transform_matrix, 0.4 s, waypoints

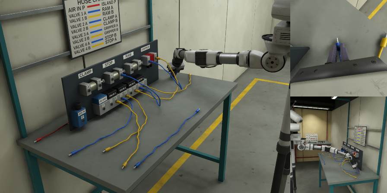R 958 -301 20, 40 -30 -87, -60 -80 0, 12. Base. Camera -38 1476 769, 52 -75 -41, -83 -56 -4
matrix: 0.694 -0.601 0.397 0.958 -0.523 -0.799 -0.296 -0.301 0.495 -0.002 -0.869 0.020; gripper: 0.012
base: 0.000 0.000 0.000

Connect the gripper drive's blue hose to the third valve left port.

matrix: 0.807 -0.404 0.431 0.871 -0.357 -0.915 -0.190 -0.245 0.471 0.000 -0.882 0.137; gripper: 0.000
